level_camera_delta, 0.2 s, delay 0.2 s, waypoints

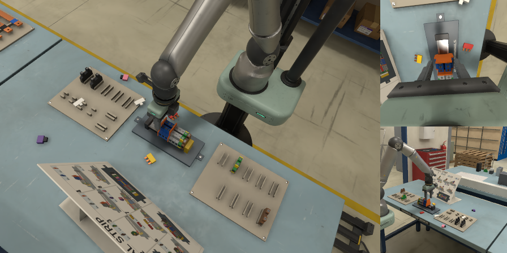R -4 737 453, 0 100 0, 52 0 86, 54. Base. Camera 840, 10 86 50, 99 -12 0

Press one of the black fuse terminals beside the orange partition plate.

R412479566499500500497
